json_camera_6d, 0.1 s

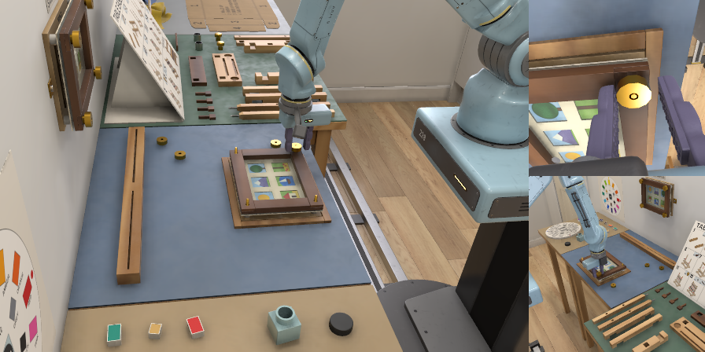R 58 -67 1150, -6 83 56, 96 -10 26, 30. Base. Camera 640, 6 -82 -56
{"arm": {"position": [0.058, -0.067, 1.150], "rotation": [-0.270, -0.554, 0.787, 0.961, -0.101, 0.259], "gripper": 0.030}, "base": [0.000, 0.000, 0.000]}

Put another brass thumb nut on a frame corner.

{"arm": {"position": [0.058, -0.072, 1.147], "rotation": [-0.270, -0.554, 0.787, 0.961, -0.101, 0.259], "gripper": 0.038}, "base": [0.000, 0.000, 0.000]}
